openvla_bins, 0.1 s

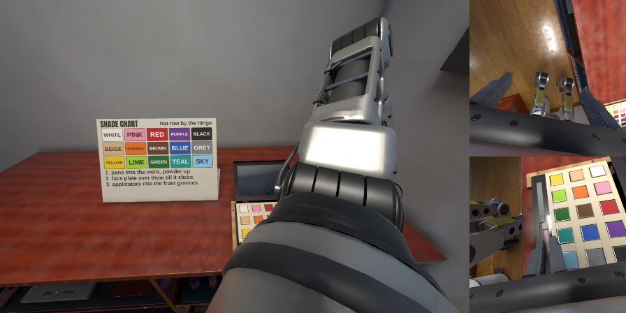R 191 214 431, -65 67 35, -13 -56 82, 8. L -421 89 43, 0 83 56, 50 -49 72, 110. Base. Head -60 34. Camera 468, 0 -82 -57

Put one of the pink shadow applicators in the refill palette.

126 132 128 128 129 128 0 128 128 128 128 128 128 255 128 128 128 128 128
